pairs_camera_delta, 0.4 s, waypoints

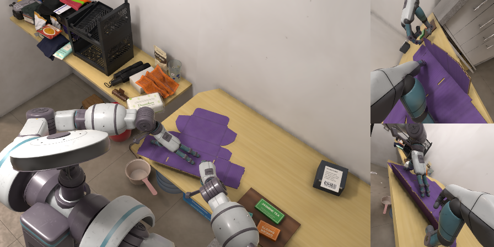R 92 245 1785, 6 43 90, -5 -90 43, 35, tips 23 20 140, 23 96 141, 8 54 93. L -64 136 1947, 7 43 90, -90 -36 25, 119, tips 17 45 130, 37 -177 119, -8 -182 133. Base. Camera 2486, 3 -63 -77

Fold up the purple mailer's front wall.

R: position x=-4 y=-9 z=+7 rotation rx=-0.5 ry=+2.0 rz=+4.0 grip=+1 thumb thumb_x=+0 thumb_y=+0 thumb_z=+0 index index_x=+0 index_y=+0 index_z=+0 middle middle_x=+0 middle_y=+0 middle_z=-1 | L: position x=+8 y=-2 z=+9 rotation rx=-1.4 ry=+1.5 rz=-1.0 grip=-1 thumb thumb_x=+5 thumb_y=+0 thumb_z=+1 index index_x=+1 index_y=+3 index_z=+3 middle middle_x=+11 middle_y=+3 middle_z=+4 | base forward=+0 left=+0 turn_left=+0.0
